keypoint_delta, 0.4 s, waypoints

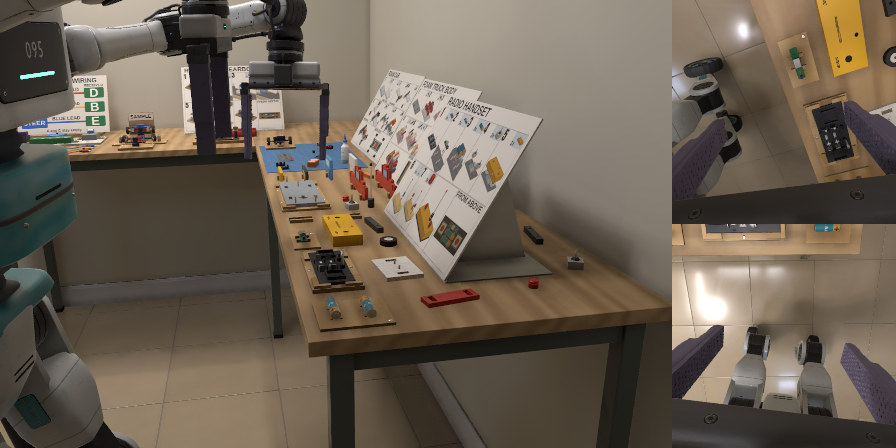R -177 142 881, 0 100 0, 1 0 -100, 128. L -99 217 1136, -3 99 -16, 100 3 -2, 128. Base. Camera 401, -1 30 95, 100 2 0

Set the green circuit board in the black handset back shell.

R500500500 L522489499505499566509507510
